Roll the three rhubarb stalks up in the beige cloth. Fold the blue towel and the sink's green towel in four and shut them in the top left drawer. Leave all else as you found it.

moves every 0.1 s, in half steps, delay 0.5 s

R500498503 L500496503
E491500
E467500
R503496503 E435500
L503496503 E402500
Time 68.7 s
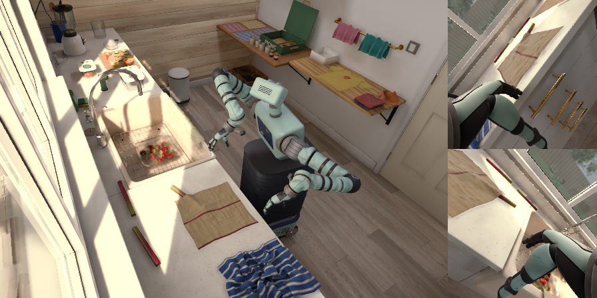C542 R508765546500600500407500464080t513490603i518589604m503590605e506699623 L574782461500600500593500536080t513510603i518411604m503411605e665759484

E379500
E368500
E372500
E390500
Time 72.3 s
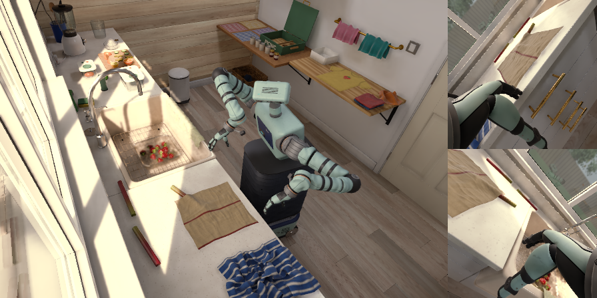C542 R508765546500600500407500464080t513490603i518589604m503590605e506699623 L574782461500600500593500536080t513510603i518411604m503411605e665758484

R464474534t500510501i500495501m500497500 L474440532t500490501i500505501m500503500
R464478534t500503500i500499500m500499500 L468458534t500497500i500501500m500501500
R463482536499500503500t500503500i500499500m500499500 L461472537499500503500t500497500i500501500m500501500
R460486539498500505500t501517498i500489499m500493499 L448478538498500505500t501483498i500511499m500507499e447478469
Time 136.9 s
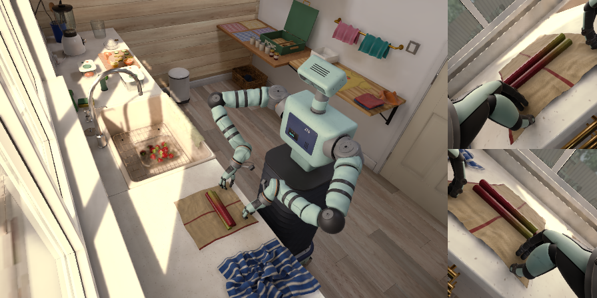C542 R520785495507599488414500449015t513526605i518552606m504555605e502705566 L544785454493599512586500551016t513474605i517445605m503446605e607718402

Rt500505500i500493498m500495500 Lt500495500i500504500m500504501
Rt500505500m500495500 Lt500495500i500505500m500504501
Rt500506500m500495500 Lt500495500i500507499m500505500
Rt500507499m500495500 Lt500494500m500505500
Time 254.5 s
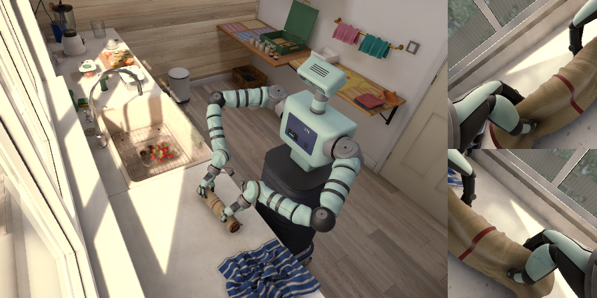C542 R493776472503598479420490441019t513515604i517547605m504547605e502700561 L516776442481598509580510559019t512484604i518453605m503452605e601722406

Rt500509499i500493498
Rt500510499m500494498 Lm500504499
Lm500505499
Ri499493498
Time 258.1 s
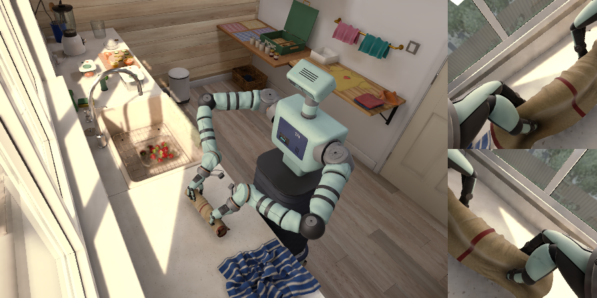C542 R481772465498597475421483441018t513513605i519543606m504543606e491700556 L503772434475597506579517559017t512486605i517456606m503456606e590723398

Re493512503 Le490520489
Re493512503 Le490518489
Re493512503 Le490518489
Re493514503 Le489518491
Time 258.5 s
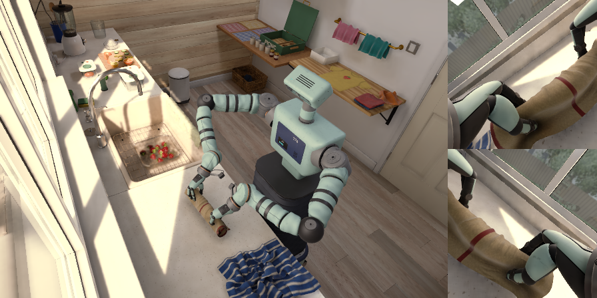C542 R481772465498597475421483441018t513513605i519543606m504543606e489702557 L503772434475597506579517559017t512486605i517456606m503456606e589726396

Re493516503 Le489518491
Re493514503 Le487518490
Re493516503 Le487520490
Re493518503 L502496501e487520490
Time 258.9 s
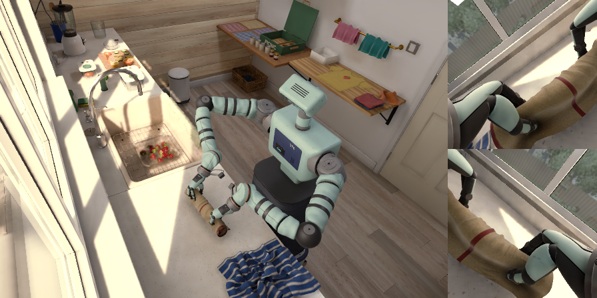C542 R481772465498597475421483442018t513513605i519543606m504543606e488705558 L503772434475597506579517559017t512486605i517456606m503456606e587730394

R502496501e493516503 Le487518490
Re493518503 Le487520490
Re495520501 L502496501e486518492
Re495520501 Le486518492
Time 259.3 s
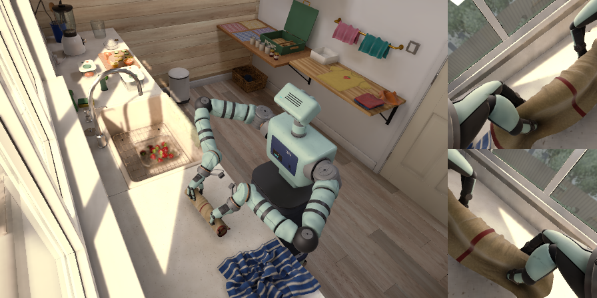C542 R481772465498597475421483441018t513513605i519543606m504543606e486708559 L503772434475597506579517559017t512486605i517456606m503456606e585735392

Re495520501 Le486518492
R502498501e495518501 L503498502e488514493
Re496514500 Le491510495
hold
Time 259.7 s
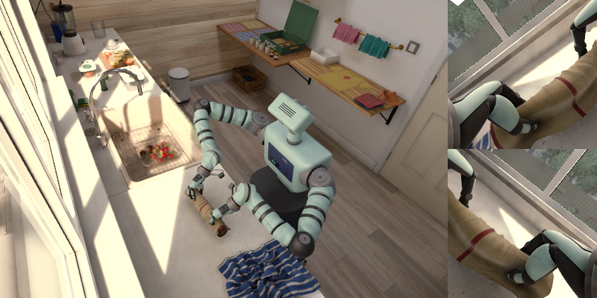C542 R481772465498597475421483442018t513513605i519543606m504543606e485712560 L503772434475597506579517559017t512486605i517456606m503456606e582739389

R503498502e498508496 L502498501e496508500
hold
L502500501
hold
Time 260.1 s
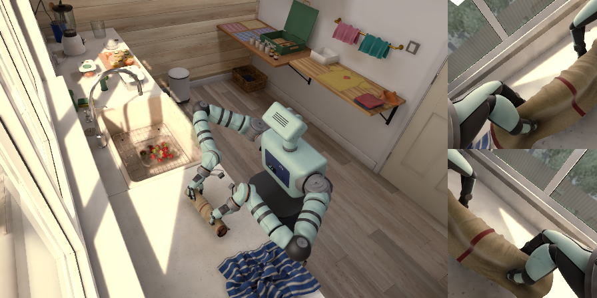C542 R480772465498597474421483441018t513513605i519543606m504543606e484716561 L503772434475597506579517559017t512486605i517456606m503456606e580741388

hold
hold
hold
hold
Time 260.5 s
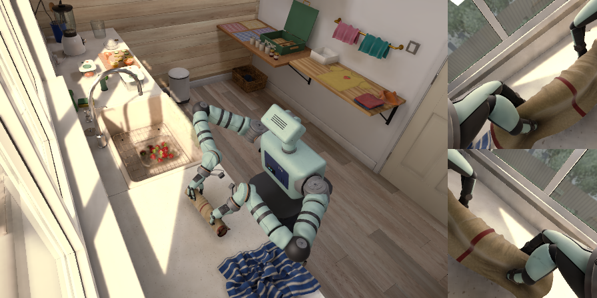C542 R481772465498597475421483441018t513513605i519543606m504543606e484716561 L503772434475597506579517559017t512486605i517456606m503456606e580742388

hold
hold
hold
hold
hold
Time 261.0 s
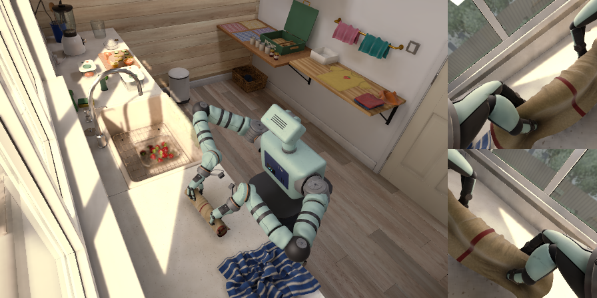C542 R481772465498597475421483441018t513513605i519543606m504543606e484716561 L503772434475597506579517559017t512486605i517456606m503456606e580742388

hold
hold
hold
hold
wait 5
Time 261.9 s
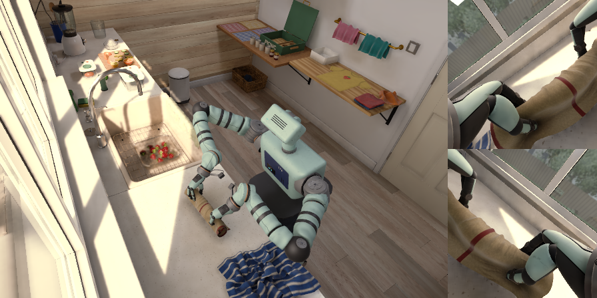C542 R481772465498597475421483441018t513513605i519543606m504543606e484716561 L503772434475597506579517559017t512486605i517456606m503456606e580742388

hold
hold
hold
hold
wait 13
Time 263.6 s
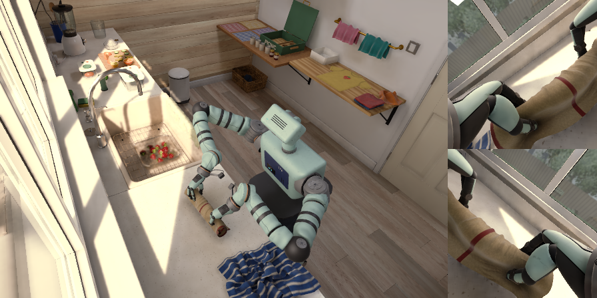C542 R481772465498597475421483441018t513513605i519543606m504543606e484716561 L503772434475597506579517559017t512486605i517456606m503456606e580742388

hold
hold
hold
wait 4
R485492491498500503500 L483492490498500503500
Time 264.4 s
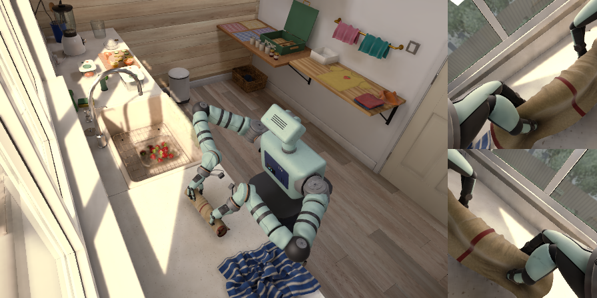C542 R481772465498597475421483441018t513513605i519543606m504543606e484716561 L503772434475597506579517559017t512486605i517456606m503456606e580742388

R464488479495500509500 L464488479493500508500
R452488471492500509500 L452488471492500509500
R444486469491502511500 L446486470493500512500
R441484467491502511500 L441484467492500514500
R440484464490500513500 L440484464490502513500
R440486464491500515500e496514472 L438486463490502513500
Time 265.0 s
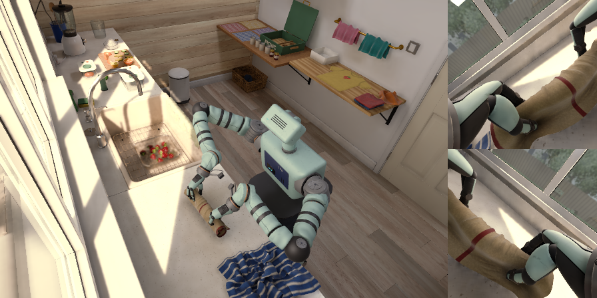C542 R478772463496596474421481442018t513513605i519543606m504543606e483717560 L500772433473596504579519558017t512486605i517456606m503456606e579743388

R439488466492500514500 L438488463489500514500
R440488464490500513500 L442488465491500515500
R443490466490502513500 L444490469492500514500
R444494469490502513500 L444496469490500513500
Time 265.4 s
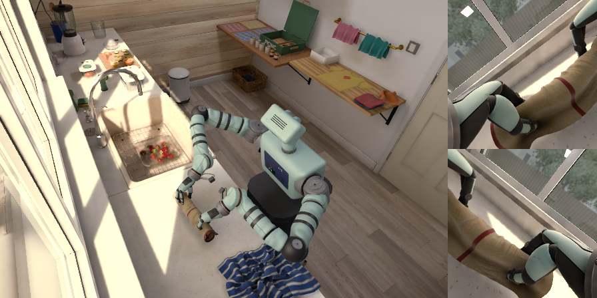C542 R464769456489594468423471444018t512513605i519543606m504543606e482721556 L487769425466594499577529557017t512486605i517456606m503456606e575746390

R445498467490500513500 L446498470490500513500e477506519
R443502466490500513500 L443502466492500514500e474506520
R443504466489500514500 L442502465492500514500e472510523
R443508466489500514500 L442506468490500513500e469514528
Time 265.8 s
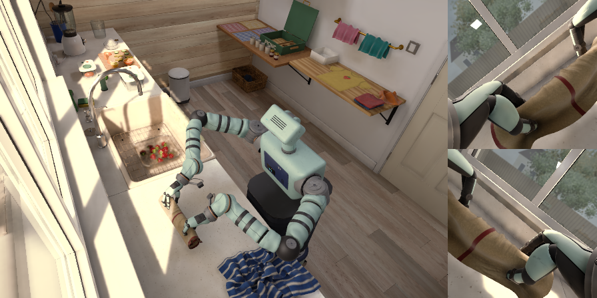C542 R450768447480590462426461446018t513513605i519543606m504543606e481725550 L472767416457590493574540554017t512486605i517456606m503456606e571749393

R445504467490500513500 L446506470492500514500e468512530
R452506471491500511500 L453506474492500514500e471512529
R460508476492500509500 L460506476491500511500
R473508484495500509500 L473508484495500509500
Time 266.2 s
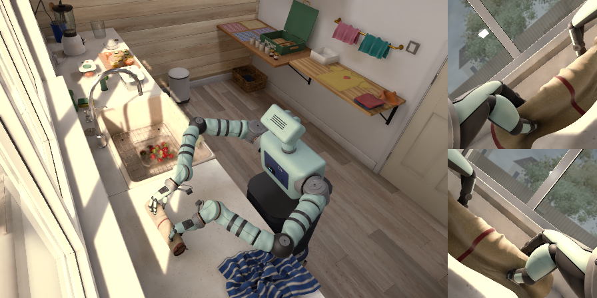C542 R437768439472585456430451449017t512513605i519543606m504543607e481732542 L459768408450585487570549551017t512486605i517456606m503456606e566750397

R485508491496500507500 L485508491497500505500
R497510498 L497510498
R503512502 L503510502
R507512504 L505512503
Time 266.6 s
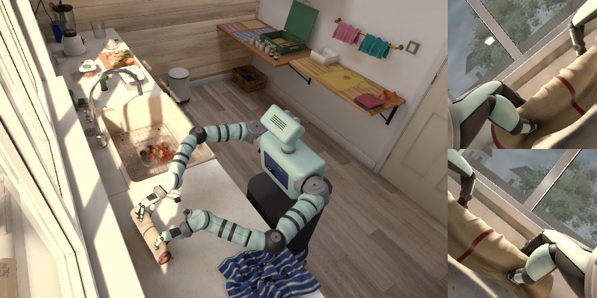C542 R424770432465580451434442452017t512513605i519543606m504543607e482739533 L447770401443580481566558548017t512486605i517456606m503456606e560752403

R509512505 L507512504
R509510505 L509510505
R510508506 L510508506
R514506508 L514506508
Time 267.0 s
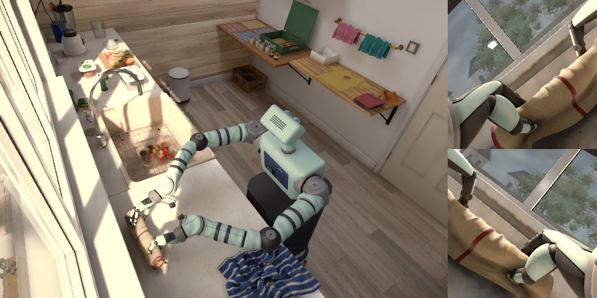C542 R421773430463578449436439453017t512513605i519543606m504543607e483743530 L443774399441578480564561546017t512486605i517456606m503456606e558754404

R515506509501500498500 L515504509
R515504509e499498502 L515504509503500499500
R517504510501500498500 L515504509
R517504510 L517502510501502498500
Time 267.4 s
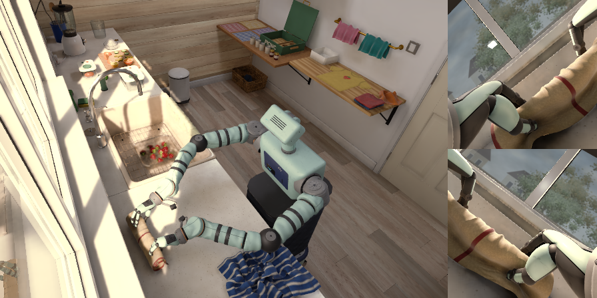C542 R422777430462577449436438453017t512513605i519543606m504543607e482746532 L444777400440578480564561546017t512486605i517456606m503456606e559757404

R517504510502500497500 L517504510502500497500
R519504511 L519504511502500497500
R519504511502500497500 L519502511502500497500e505498496
R517504510502500497500 L515502509502500497500e504496498
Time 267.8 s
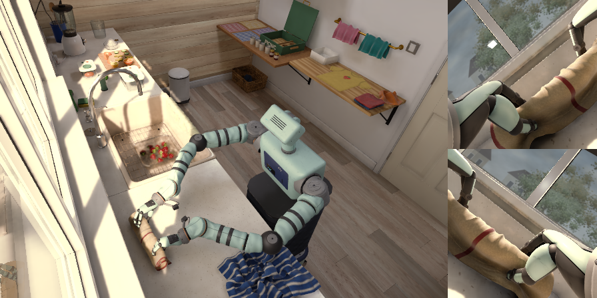C542 R424779432463578450436439453017t512513605i519543606m504543607e481746535 L447779401441578480564561547017t512486605i517456606m503456606e561758402

R514506508 L512504507e501502498
L509504505501500498500
R502506501501500498500
hold
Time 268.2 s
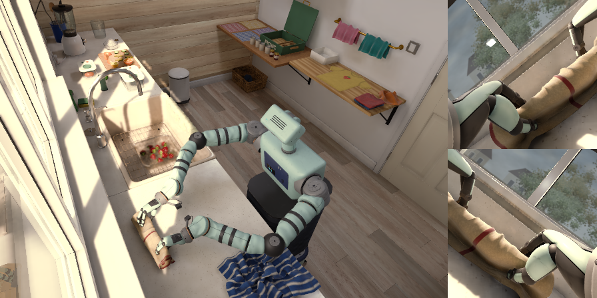C542 R428780434464579450435441453018t513514605i519544606m504545607e481745538 L450780403442579481565559547017t513485605i517456606m503455607e563759401

R503504499
hold
hold
Li500509497
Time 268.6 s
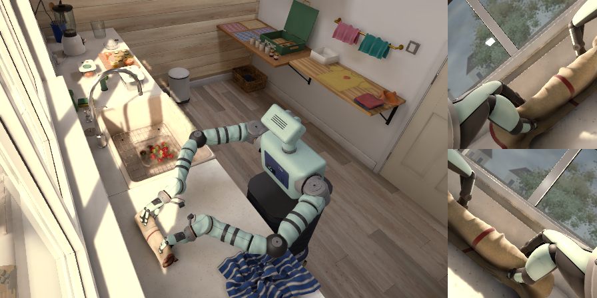C542 R430780436465580451434442452018t513515604i519545606m504546607e480746539 L453780405443580482566558548017t513484605i517455606m503454607e564759400

Rt500509499i499497499m499498498 Lt500492499i500503499m500501498
Rt500503500i499512501m499510499 Lt500498499i501490500m500490499
Rt500499500i499518499m499517498 Lt500503500i500486499m500482499
Rt500496500i499519499m500514498 L500500500i500481499m500485498
R502496501t500496500i500514498m500514499 Lt500505500i499484498m500487499
Ri500506499m500507499 Lt500502500i500491499m500494499
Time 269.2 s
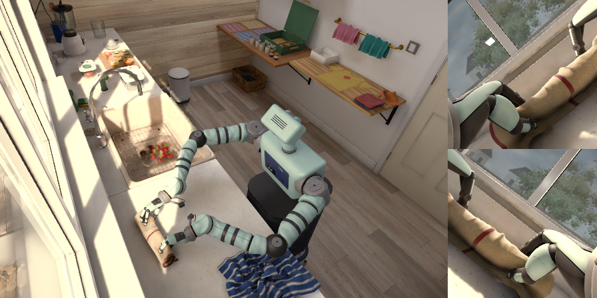C542 R430780435465580451434442452018t513515604i519545606m504546607e480745539 L453781405443580482566558548017t513484605i518454606m503454607e564759400

Rm500504500 Li500498499
hold
Li500501500
hold
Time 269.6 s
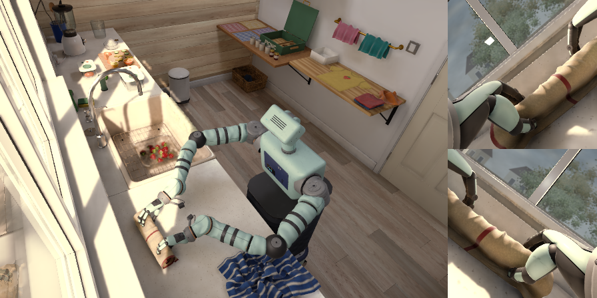C542 R430782435466580451434442452034t512514604i518562606m503561605e480746539 L452782404443581482566557548034t513486604i518439606m503438605e564759400

hold
hold
hold
hold
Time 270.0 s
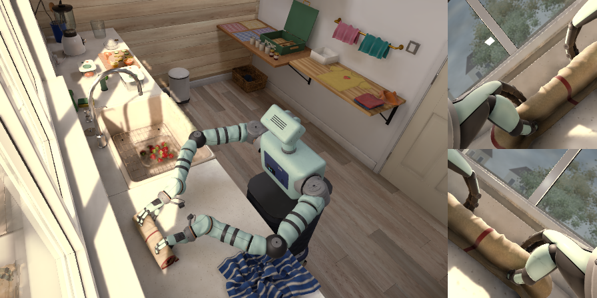C542 R430781435466580451434442452040t512513604i518566605m503566605e480746539 L452781405443580482566557548040t513487604i518434605m503434605e564759400

hold
hold
hold
hold
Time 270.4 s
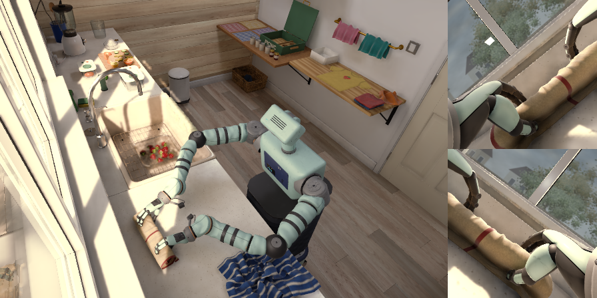C542 R430781435466580451434442452040t512513604i518566605m503566605e480746539 L452781405443580482566557548040t513487604i518435605m503434605e564759400

hold
R502496501t500498500i500502500m500502500 L502494501t500502500i500497500m500498500
R502494501501500498500t500492500i500508500m500507500 Lt500508500i500492500m500492500
Rt500487500i500513500m500513500 L502494501501500498500t500513500i500486500m500487500
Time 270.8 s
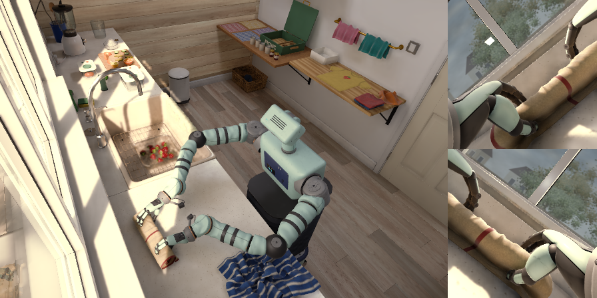C542 R430781435466580451434442452040t512513604i518566605m503566605e480746539 L452781405443580482566557548040t513487604i518435605m503434605e564759400

R503494502503500499500t500483500i500517500m500517500 L503494502502500497500t500517500i500486501m500483501
R503492502504500498500 L503492502502500497500i500489500
R502494501503500495500t500489499 L503494499505500496500t500510499i500493500
R500496500503500495500t500491499 L501496498505500496500t500507499
R500494500503500495500t500493498 L500494500503500495500t500506499
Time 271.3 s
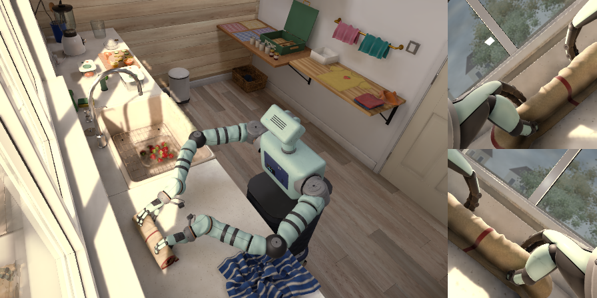C542 R430781435466581452433443452048t512509604i518570605m503570605e480745539 L452781405444581482566557548048t513491604i518430605m503430605e564759400

R502494501503500495500 L502494501503500495500
R502492501502500497500 L502492501502500497500
R503492502502500497500t500502501 L502490501501500498500t500499500
R503492502t500504501 L503492502501500498500t500497501
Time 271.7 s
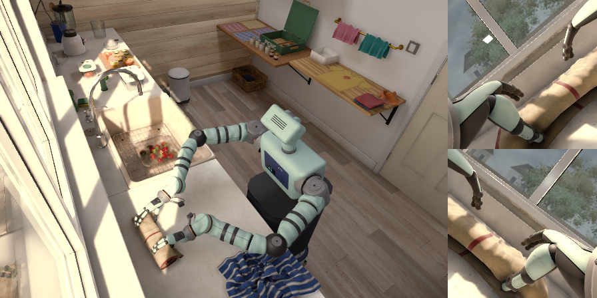C542 R430780435468583453432446451076t513496605i518585605m503585605e481742538 L452780405446583485568554550076t513504605i518416605m503415606e564757400

hold
R503496502503500499500 L502496501501500498500
hold
R502496501
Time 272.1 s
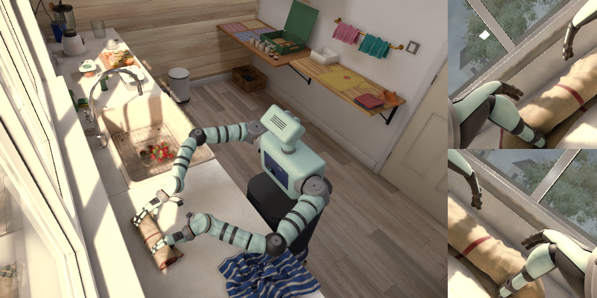C542 R430779435471585455430449449080t513490603i518585605m503585605e481740537 L452779404449585486570550551080t513509604i518415605m503415606e563755400

hold
hold
R503496502 L502494501
L502494501501500498500
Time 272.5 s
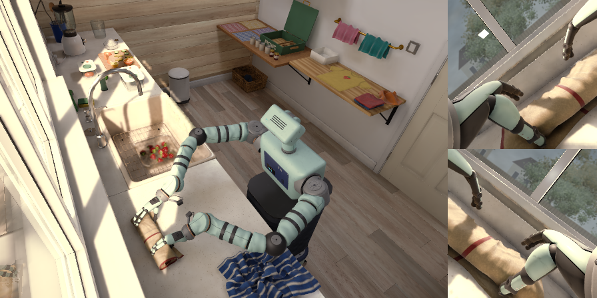C542 R430779435472586456430451449078t513494604i518585605m503585605e481738537 L452779405450586487571549551079t513506605i518415605m503415606e563755400

L503496502
hold
R502496501501500498500
hold
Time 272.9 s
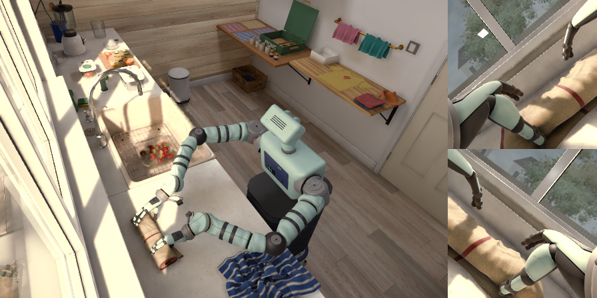C542 R430779435472586457430451448078t513494604i518585605m503585605e481738536 L452779405450586487571549551078t513506605i518415605m503415606e563755400

hold
R509492505 L507492504
R512488507 L510488506
R514484508 L515484506
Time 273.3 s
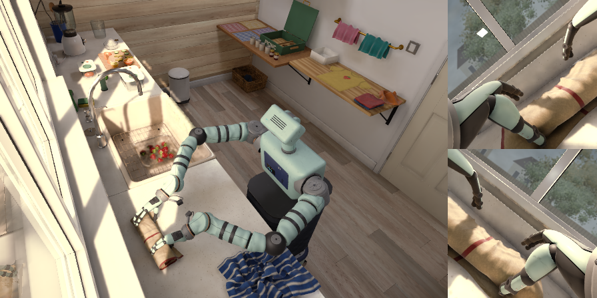C542 R430779435472586457430451448078t513494604i518585605m503585605e481738536 L452779405451586487571548551078t513506605i518415605m503415606e563755400

R517478510t500504500i500497500m500497500 L518478509t500498500i500503500m500501500
R527468521502502497500t500506500i500495500m500495500e500472516 L527468509501502498500t500496500i500505500m500507500
R534458532504506493500t500506500i500495500e501458526 L539456509504506493500i500505500m500509500
R544444543506508490500t500506500i500496500m500495500e502450532 L553444508509508489500t500496500i500504500m500504500
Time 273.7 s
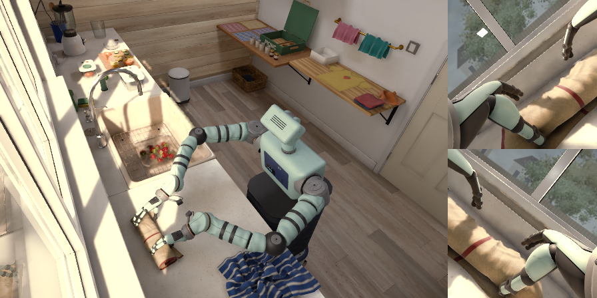C542 R430778436473586457429452448078t513494604i518585605m503585605e481737537 L453778405451586487571548551078t513506605i518415605m503415606e563754400

R552438550508510486500i500495500m500495500e506444536 L562438505510510487500t500496500i500504500m500504500
R549440548510510487500t500505500i500498500m500499500e510446534 L559440503508510486500i500504500
R538452541510508487500t500508500i500495500m500498500e510456522 L547450503507508488500t499497500
R522472525t500501500i500499500 L527470502505506491500t500498500m500501499
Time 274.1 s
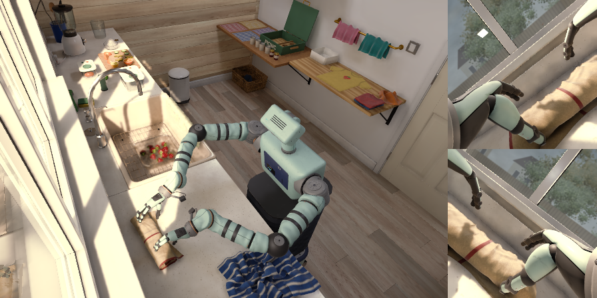C542 R435773439474587458428453449070t513498604i518581605m503582605e481731543 L457773406452587489572547551072t513503605i518419606m503418606e567751396

Rt500498500m500498500 L509488501502502497500t499500500
Lt500499500i500501500
Lt500495500i500504500m500502500
Lt500501500i500501500m500501500
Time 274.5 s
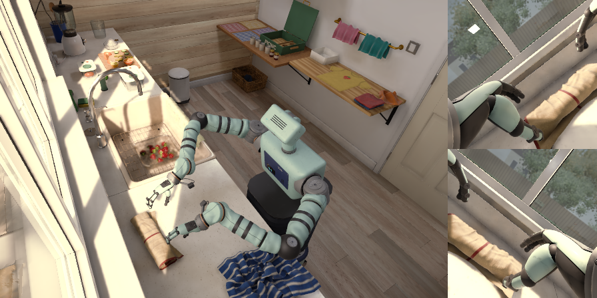C542 R445761449479591465421463452061t513504604i518577605m503578605e483719551 L470761408459591497579537548063t513499605i518424605m503424606e575742390

Lt500496500i500503500m500502500
R503494502 Lt500501500i500498500m500499500
R502494501 L502496504
hold
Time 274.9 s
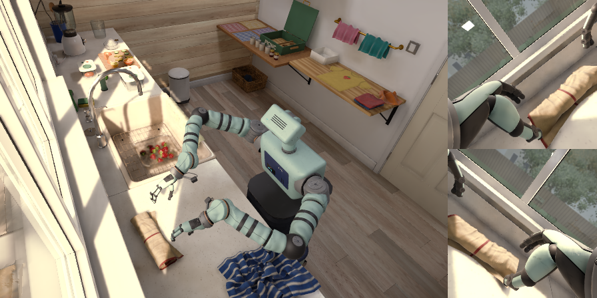C542 R446759451481592466419466452059t513504604i518575605m503576605e483718552 L472759408461592499581534548061t513498605i518425605m503424605e576741390

L502496501
hold
hold
R503492502 L503492502
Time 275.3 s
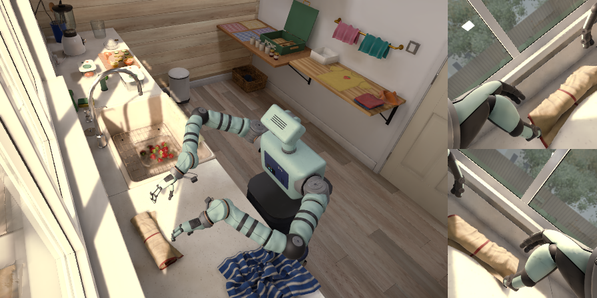C542 R447758451481592466419466452060t513503604i518575605m503576605e483718552 L472758408461592499581534548057t513496605i518426605m503425605e576741390

R503480502e498506499 L505480503e499494506
R505468503e500504500 L505468503e500486512
R504456505e504492498 L505456503499500502500e500476516
R504450505499502502500e507486497 L505450503e499474518
R503444502e509484493 L502442504e495470520
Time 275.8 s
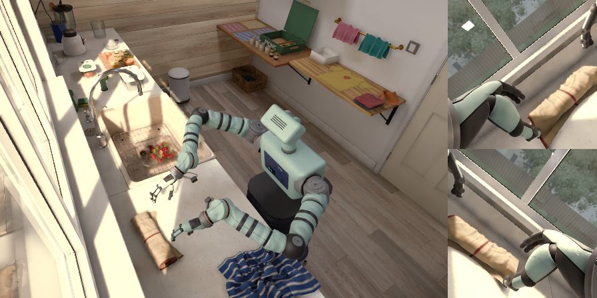C542 R447758451481592466419466452060t513503604i518575605m503576605e483718552 L472758408461592499581534548059t513496605i518425605m503425605e576741390

R502452501e509482493 L502452501e498468520
R500456500e510478494 L500456500e500466519
R502458501e511474493 L502458501e500466519
R502456501e511474493 L502456501e501464517
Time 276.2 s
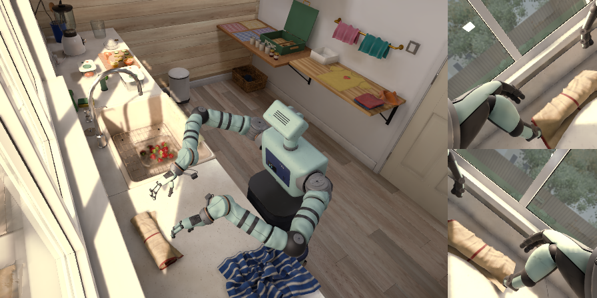C542 R447750451480592466419465452060t513503604i518575605m503576605e484716552 L473750408461592499581535547059t513496605i518425605m503425605e576735392

R502458501e510476492 L502458501e500466516
R502460501e509478493 L502460501e498470515
R502466501e509482493 L502466501e498474515
R500462500e509480493 L502464501e500470516
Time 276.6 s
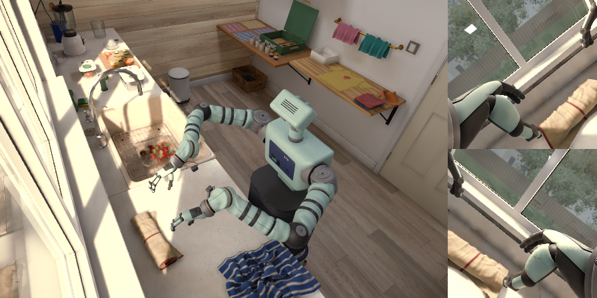C542 R447739451480592466419465453060t513503604i518575605m503576605e486710552 L472739408461592499581535547059t513496605i518425605m503425605e577727396

R502458501e510476492 L502458501e499466518
R503460502e510474492 L502458501e497466517
R502462501e510478492 L502460501e497468517
R502462501e509482489 L502462501e497470517
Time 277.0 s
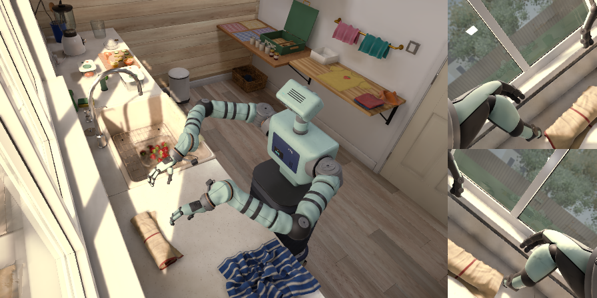C542 R447731451480592466419465453060t513503604i518575605m503576605e488704551 L473731408461592499581535547059t513496605i518425605m503425605e577720399

R500462500500500500500e509482489 L500464500e497470517
R500472500e509488489 L502472501501500498500e497478517
R502484501501500498500e506502490 L503484499e494492515
R502494501e503514490 L501494503e494504510
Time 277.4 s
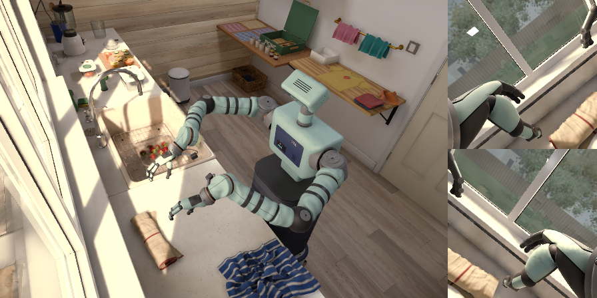C542 R447722451480592466419465453060t513503604i518575605m503576605e490698550 L472722408461592499581535547059t513496605i518425605m503425605e578712402

hold
R502496501
hold
hold
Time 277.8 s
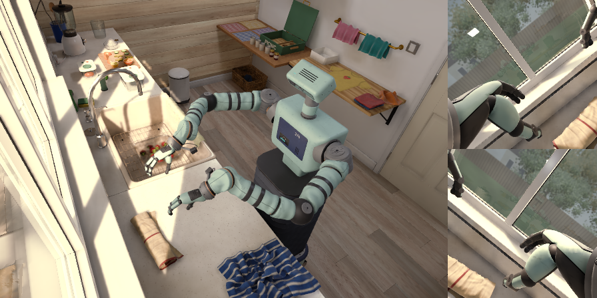C542 R447716451480592467419466453060t513503604i518575605m503576605e492695549 L472715408461592500581534547059t513496605i518425605m503425605e577707405

R525504513t500504500i500497500m500496500 L527504509498500499500t500498500i500503500m500504500
R545518522503500499500t500510500i500491500m500490500 L549518515499500497500t500493500i500509500m500510500
R556526527505500499500t500513500i500488500m500488500 L561526518500498496500t500490500i500511500m500512500
R564530529507500497500t500512500i500488500m500488500 L569530520500498493500t500491500i500511500m500512500
